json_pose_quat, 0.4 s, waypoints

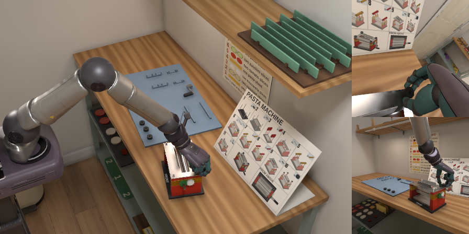R 597 -217 130, 0 1 -100, 61 -79 0, 17, tips 14 30 124, 24 62 125, 5 62 126, -10 42 57, -22 42 51. Base. Camera 64 -1123 1290, 33 68 -65, 89 -45 -1
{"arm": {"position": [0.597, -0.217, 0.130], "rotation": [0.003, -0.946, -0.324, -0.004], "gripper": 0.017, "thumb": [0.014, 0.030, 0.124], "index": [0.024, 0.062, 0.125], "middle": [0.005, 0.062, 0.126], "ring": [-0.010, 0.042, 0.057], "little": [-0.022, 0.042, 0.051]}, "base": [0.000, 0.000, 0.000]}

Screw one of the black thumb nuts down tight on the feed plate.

{"arm": {"position": [0.598, -0.216, 0.131], "rotation": [0.000, -0.974, -0.227, 0.000], "gripper": 0.002, "thumb": [0.017, 0.047, 0.119], "index": [0.022, 0.055, 0.123], "middle": [0.005, 0.054, 0.122], "ring": [-0.011, 0.043, 0.056], "little": [-0.021, 0.042, 0.051]}, "base": [0.000, 0.001, 0.000]}
